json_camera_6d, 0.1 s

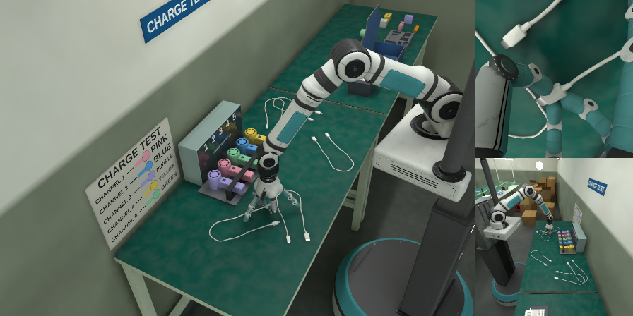R 117 181 1608, 7 76 65, -29 -61 74, 16, tips 0 -15 132, 100 -33 139, 9 13 132, -9 13 132, -100 -32 140. Base. Camera 1218, -7 -76 -65
{"arm": {"position": [0.117, 0.181, 1.608], "rotation": [-0.954, 0.238, -0.181, -0.292, -0.610, 0.737], "gripper": 0.016, "thumb": [0.000, -0.015, 0.132], "index": [0.100, -0.033, 0.139], "middle": [0.009, 0.013, 0.132], "ring": [-0.009, 0.013, 0.132], "little": [-0.100, -0.032, 0.140]}, "base": [0.000, 0.000, 0.000]}

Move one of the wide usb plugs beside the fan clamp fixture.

{"arm": {"position": [0.117, 0.181, 1.608], "rotation": [-0.954, 0.239, -0.180, -0.292, -0.609, 0.737], "gripper": 0.001, "thumb": [0.000, -0.012, 0.130], "index": [0.096, -0.032, 0.141], "middle": [0.007, 0.010, 0.130], "ring": [-0.008, 0.010, 0.130], "little": [-0.097, -0.031, 0.141]}, "base": [0.000, 0.000, 0.000]}
